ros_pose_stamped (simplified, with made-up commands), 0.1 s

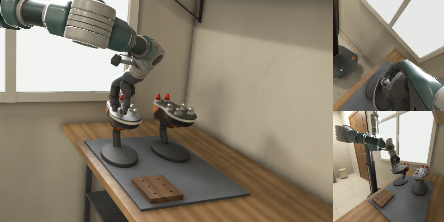R 414 -280 203, 0 -1 -100, 7 100 -1, 25, tips 15 25 124, 24 66 125, 6 64 125, -10 42 58, -22 41 52. Base. Camera -384 -1273 533, 69 68 -25, 72 -69 10
pose: {position: {x: 0.4140, y: -0.2802, z: 0.2027}, orientation: {x: 0.036, y: 0.999, z: -0.004, w: 0.001}}
gripper: {position: 0.0245}
thumb: {thumb_x: 0.0151, thumb_y: 0.0255, thumb_z: 0.1243}
index: {index_x: 0.0243, index_y: 0.0659, index_z: 0.1252}
middle: {middle_x: 0.0058, middle_y: 0.0641, middle_z: 0.1253}
ring: {ring_x: -0.0099, ring_y: 0.0423, ring_z: 0.0581}
little: {little_x: -0.0223, little_y: 0.0406, little_z: 0.0519}
base: {forward: 0.0000, left: 0.0000, turn_left: 0.000}

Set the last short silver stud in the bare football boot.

pose: {position: {x: 0.4144, y: -0.2783, z: 0.2029}, orientation: {x: -0.211, y: 0.977, z: -0.003, w: 0.001}}
gripper: {position: 0.0285}
thumb: {thumb_x: 0.0155, thumb_y: 0.0266, thumb_z: 0.1243}
index: {index_x: 0.0233, index_y: 0.0680, index_z: 0.1252}
middle: {middle_x: 0.0059, middle_y: 0.0711, middle_z: 0.1246}
ring: {ring_x: -0.0099, ring_y: 0.0413, ring_z: 0.0621}
little: {little_x: -0.0212, little_y: 0.0392, little_z: 0.0564}
base: {forward: 0.0001, left: 0.0000, turn_left: 0.000}
